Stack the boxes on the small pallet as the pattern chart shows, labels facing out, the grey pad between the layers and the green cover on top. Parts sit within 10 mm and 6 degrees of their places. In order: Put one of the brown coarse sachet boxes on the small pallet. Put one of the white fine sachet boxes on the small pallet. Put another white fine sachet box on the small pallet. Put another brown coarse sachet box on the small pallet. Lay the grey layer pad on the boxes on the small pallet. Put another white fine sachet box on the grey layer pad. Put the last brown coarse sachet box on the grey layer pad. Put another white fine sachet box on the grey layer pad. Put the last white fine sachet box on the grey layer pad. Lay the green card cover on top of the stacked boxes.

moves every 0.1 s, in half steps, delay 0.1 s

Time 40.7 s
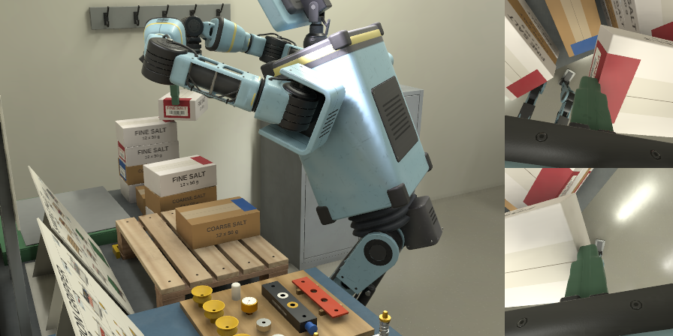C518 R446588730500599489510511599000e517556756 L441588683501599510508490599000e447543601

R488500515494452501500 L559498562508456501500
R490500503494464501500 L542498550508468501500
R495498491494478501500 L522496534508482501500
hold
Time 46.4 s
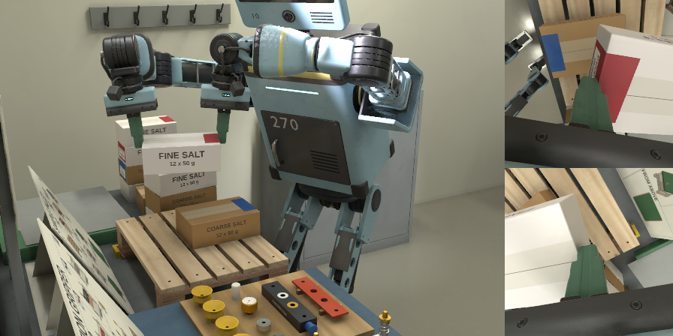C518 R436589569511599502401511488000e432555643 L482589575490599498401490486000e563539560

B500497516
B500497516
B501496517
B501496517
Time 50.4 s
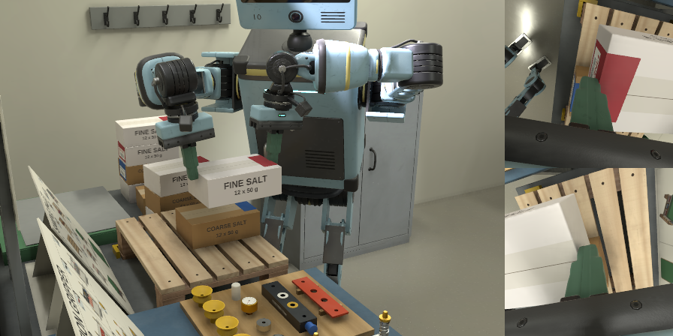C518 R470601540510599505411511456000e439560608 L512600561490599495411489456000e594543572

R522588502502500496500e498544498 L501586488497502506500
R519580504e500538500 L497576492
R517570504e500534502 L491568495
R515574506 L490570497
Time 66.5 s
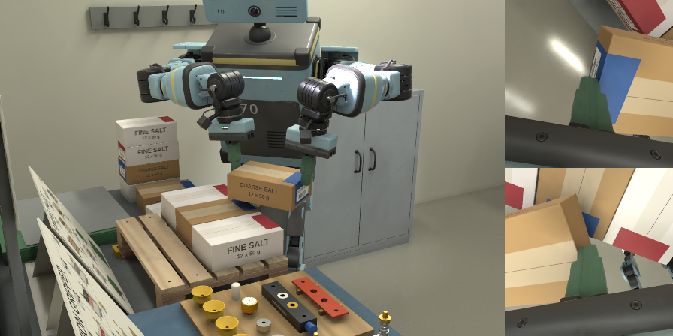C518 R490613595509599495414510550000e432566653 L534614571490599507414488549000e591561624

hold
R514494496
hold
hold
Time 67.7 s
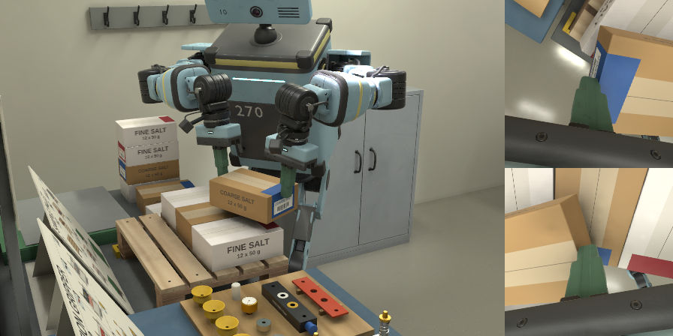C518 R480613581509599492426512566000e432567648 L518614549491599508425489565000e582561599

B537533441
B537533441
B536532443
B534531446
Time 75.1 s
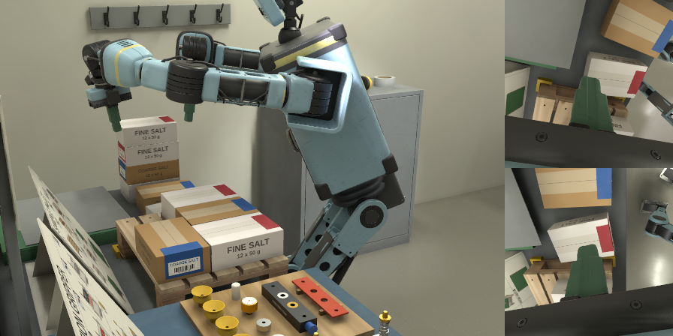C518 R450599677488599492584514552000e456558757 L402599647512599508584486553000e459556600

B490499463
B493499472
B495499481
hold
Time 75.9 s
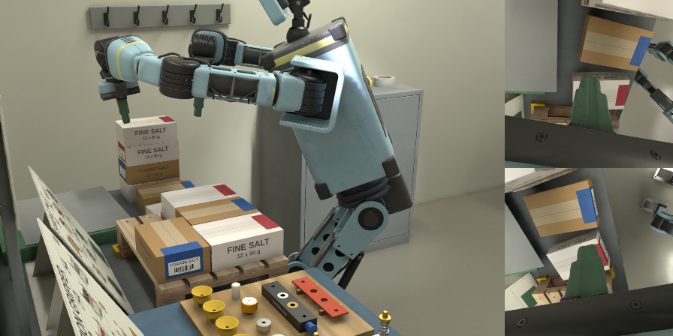C518 R455599691487599494590514541000e471558770 L403599667513599506590486541000e453556614

hold
R500518500 L500518500
R500538500 L498538500
R500562502 L498564500
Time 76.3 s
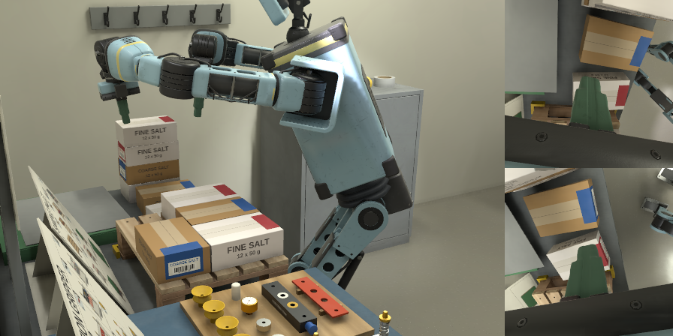C518 R455601691487599494590514541000e471559770 L403600668513599506590486541000e453556614

R500578502500498500500 L498578500500498500500
R500590502 L498590498
R500592502 L498590500e500538496
R500592502 L498592500
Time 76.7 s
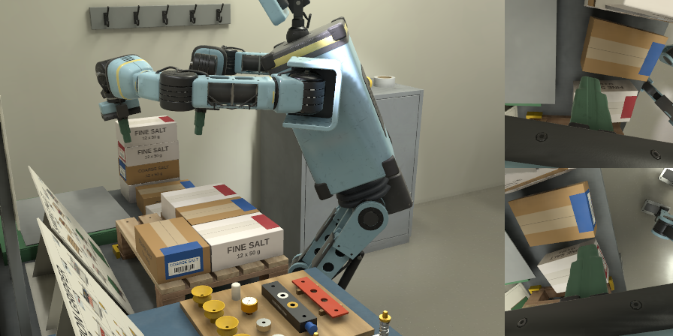C518 R455617692487599494590514542000e471568771 L403617667513599506590486542000e453565612

R500592502e502542502 L498592500500498500500
R500590502500498500500 L498592500
R500582502 L498584500
R500564502 L498564500
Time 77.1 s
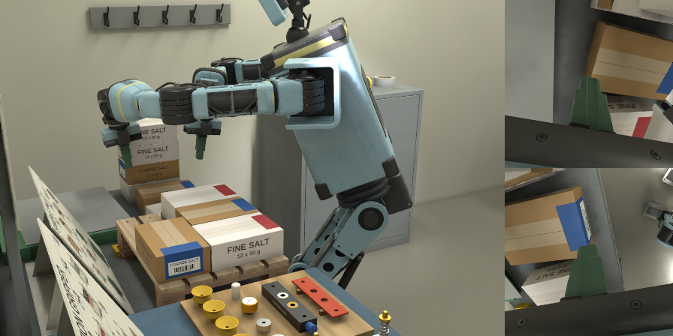C518 R455637692488599494590514542000e471578772 L403637667513599506589486542000e453574613

R500544502 L498544500500498502500
R500522500 L500520500
hold
hold
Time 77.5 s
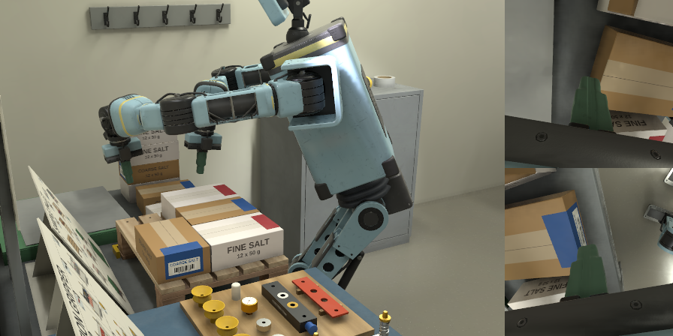C518 R455647692488599494589514543000e472585772 L403647667513599506589486543000e453580614

L500500500
R500502502 L500504500
R498522500 L502522500e500504504
R496542498502498502500 L506542501
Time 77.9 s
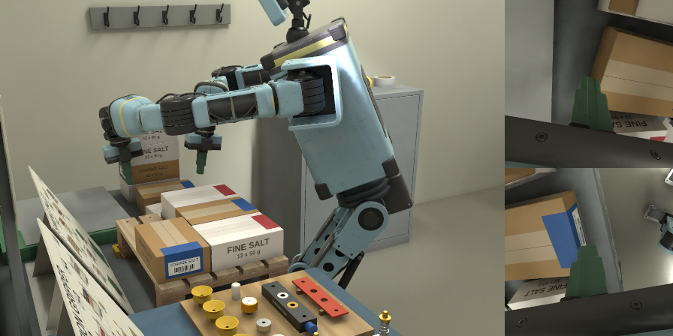C518 R455648692488599494589514543000e472585772 L403648667512599506589486543000e453580614

R494554497 L508554503
R491552495 L510554503
R485532494 L515532506
R479510490e496498486 L521510510
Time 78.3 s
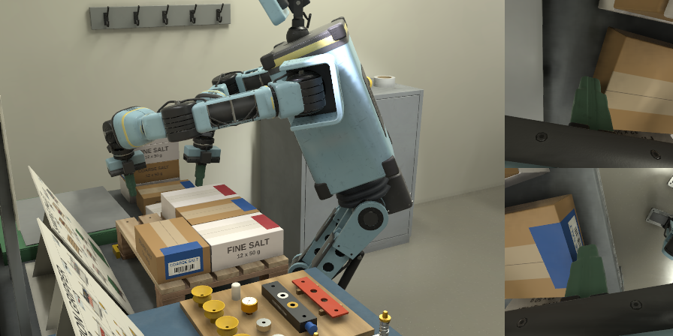C518 R454659691487599495589514544000e473590770 L405659668513599506589486543000e454585615

R481500490 L521500510500500500500
R483500490 L519500508
R483500492
L515500512
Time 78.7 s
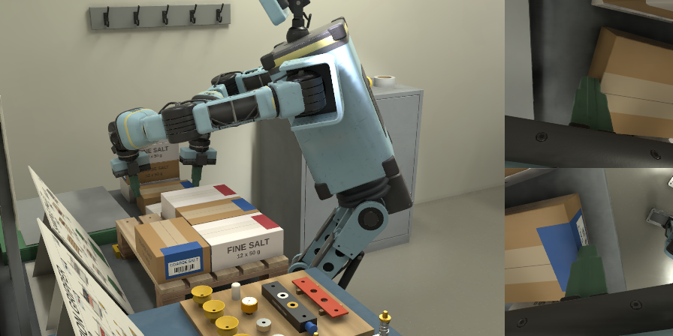C518 R451659690489599495589512544000e473590767 L407659669510599505589488544000e454585613

hold
hold
R485478494 L515480510
R487454493 L515456510
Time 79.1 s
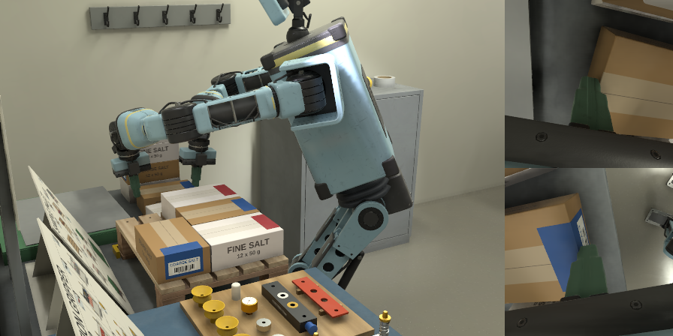C518 R451659690490599496589511544000e473590767 L407659669510599505589489544000e454585613

R485418494 L513424511e495458491
R487396495e491442509 L515402512e495448491
R487382495e491434509 L515388510e497446490
R487380495e495436507 L515386510e499448494
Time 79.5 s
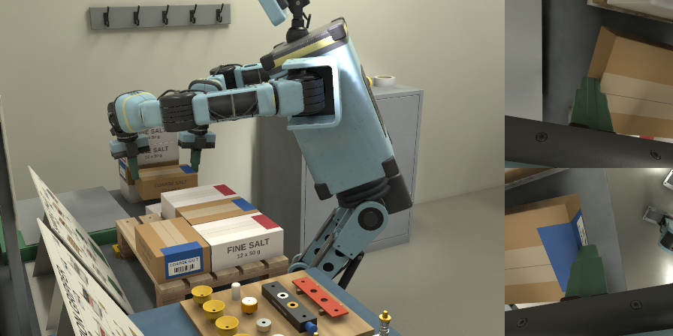C518 R451642690490599496589511544000e471583767 L407642669510599505589489544000e453577611

R487380493e496438504 L515386510e500448496
R487378493e498436502 L515386510e500448500
R489380495e500438500 L515388510e500450504
R489378495e502436498 L515384510e503448508
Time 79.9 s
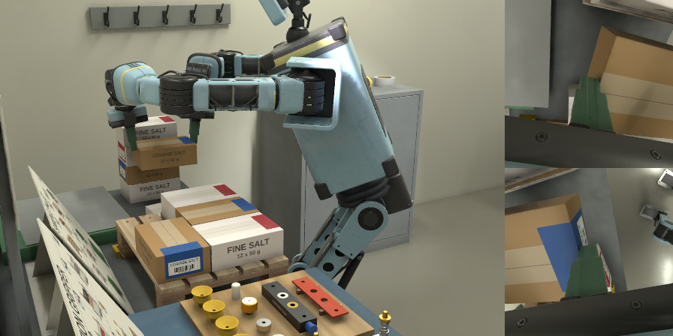C518 R451618690489599496589511544000e470569768 L407618669510599505589489544000e453566609

R489380495e506436495 L515384510e502446514
R487384495495498507500e508436497 L515386508503500494500
R486398502495488507500e508450503 L522400500503490494500
R485420510494476505500 L531420490504478496500
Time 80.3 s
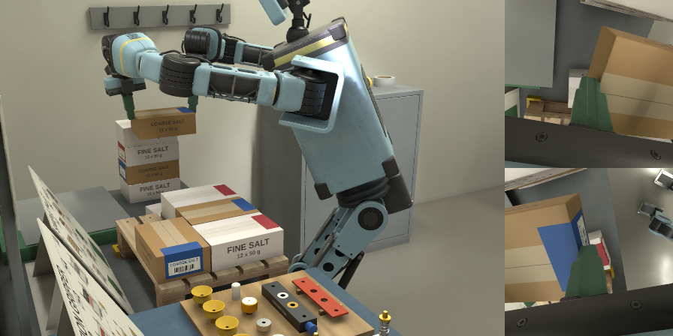C518 R451594690489599496588512546000e471556766 L407594668511599505588488546000e454554611

R480452516496462504500 L540452479506464495500
R476482519497452506500 L549484474506452495500
R472500517495448507500 L555500474506448495500
R469504514495446507500 L558502477506448495500
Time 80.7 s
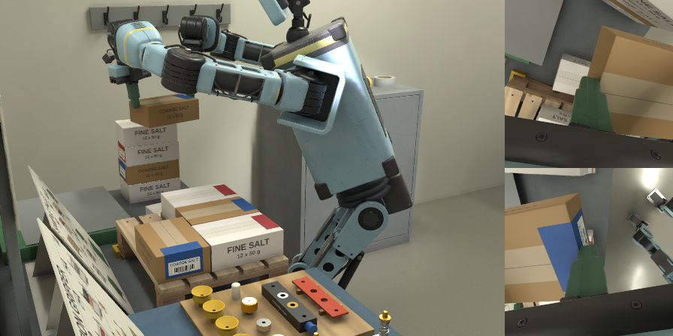C518 R449587695492599493570511570000e472553769 L414587661508599508570489571000e458550602

R469504508494444505500 L560502483506448495500e529496438
R468504504494446505500 L561504487506448495500
R472504497492452505500 L558502494506454495500
R477502493492460505500 L548502501506464495500
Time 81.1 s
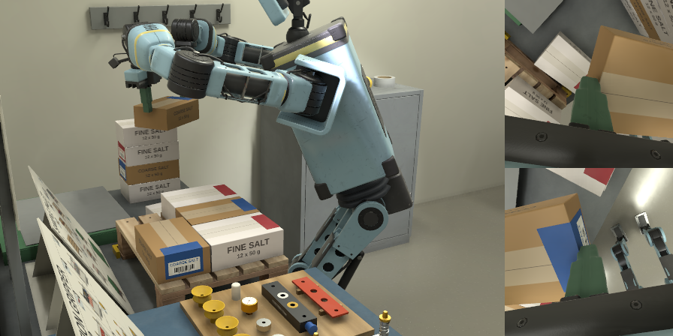C518 R443589699496599490538511592000e472557773 L424588654504599510537489592000e464550588

R485498490494476505500 L531498509508480497500
hold
L508496515506500497500
hold
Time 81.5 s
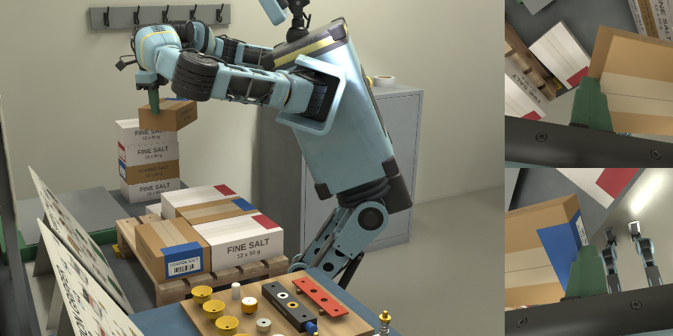C518 R441589700497599490525510596000e472558772 L429589653503599511523489597000e467550583

hold
hold
R500494484492498503500 B501500501
B501500502
B502500504
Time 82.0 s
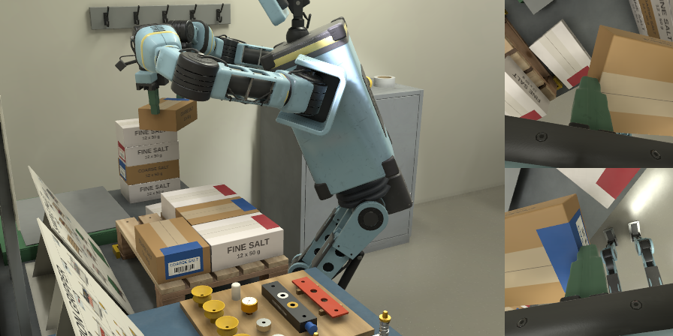C518 R440589699497599490524511596000e472558772 L429589652503599511523489597000e467550583

B502500505
B503500506
B504500508
B504500510
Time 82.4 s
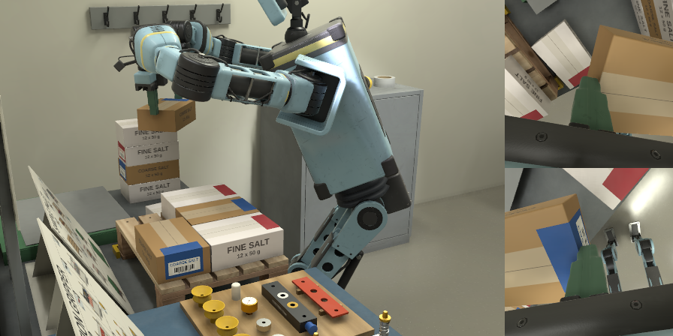C518 R439589698498599490523511597000e470558771 L428589650503599511522489597000e468550582

B504501511
B505501511
B506500512
B507500514
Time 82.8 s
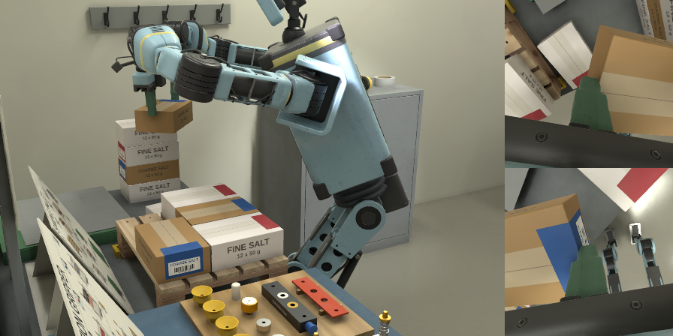C518 R437589694498599490519511598000e465558768 L428589646502599511518489598000e469550579

B507500515
B507500515
B507500516
B508501516
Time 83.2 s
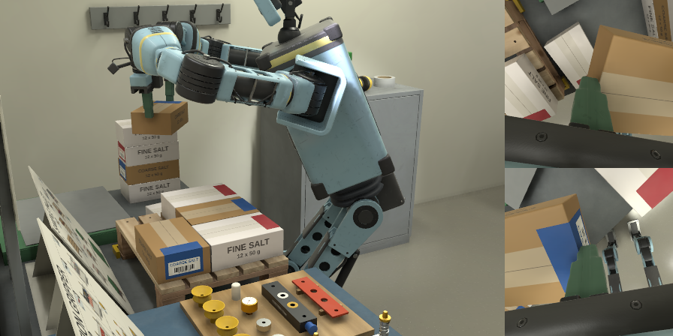C518 R434590689498599489515511598000e459558765 L427589641502599511514489598000e471550576

B508501517
B508500517
B508500518
B508500518
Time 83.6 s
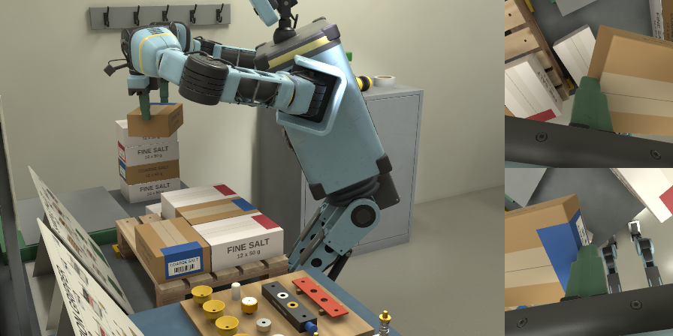C518 R430590683499599489510511599000e451558760 L426589634502599511509489599000e474550572

B508501518
B508501517
B508500517
B508500516
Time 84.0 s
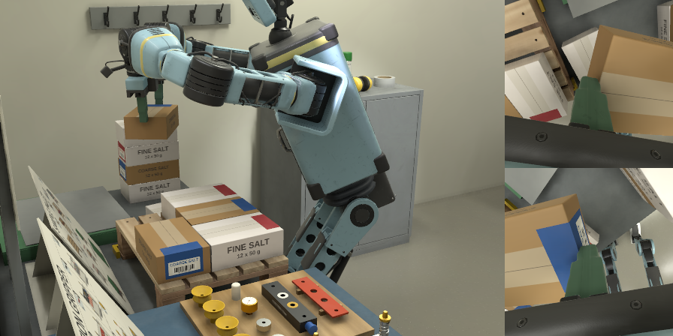C518 R427590676499599489505511599000e444558754 L425589627501599511503489599000e477550568

B507500516
B507500515
B507501515
B506501514
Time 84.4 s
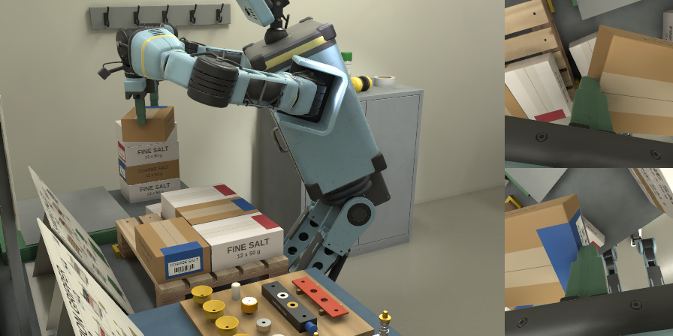C518 R425589670500599489500511599000e438558749 L425589622500599511499489599000e479550564

B506500513
B506500512
B505500510
B504500509
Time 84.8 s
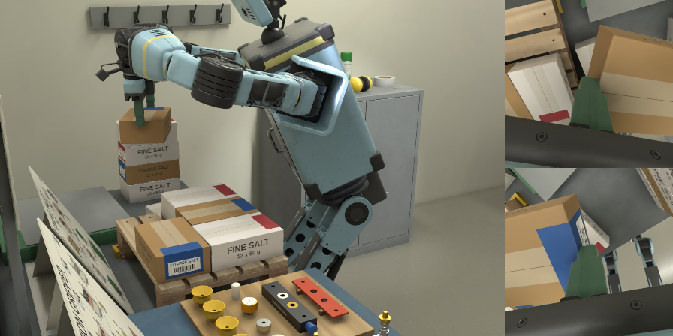C518 R423589665500599489496511599000e433558744 L425589617500599511495489599000e482550561

B503500508
B503500507
B503500505
B502500504
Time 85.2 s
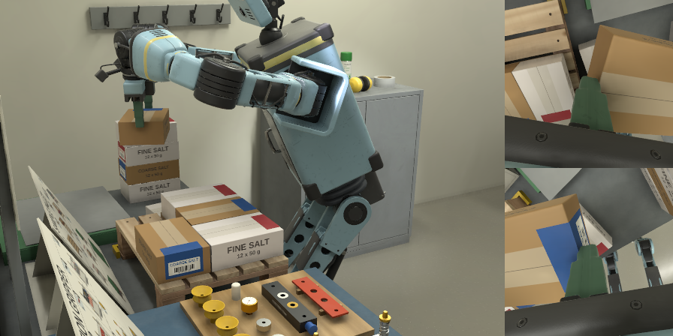C518 R422589662501599489494511599000e430558742 L426589614500599511492489599000e483550560

hold
hold
B500500501
B501500502
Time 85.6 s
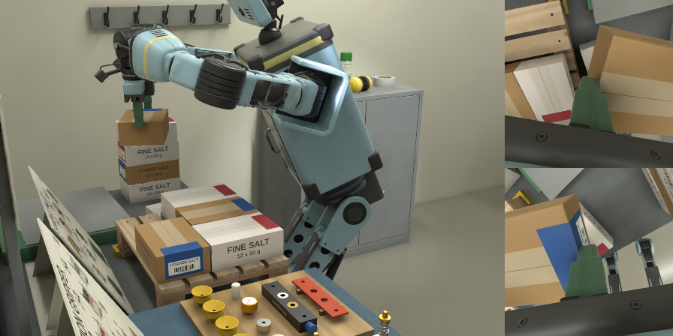C518 R422589662501599489493511599000e429558741 L426589613500599511492489599000e484550559

B502500504
B503500505
B503501506
B503501507
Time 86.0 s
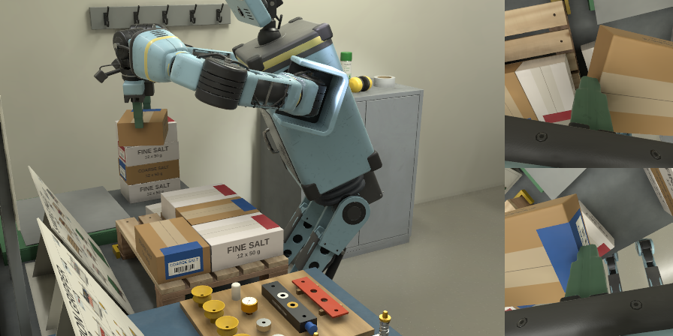C518 R422590660501599489492511599000e428558739 L426589612500599511491489599000e484550559

B504500509
B505500510
B505500511
B505500512
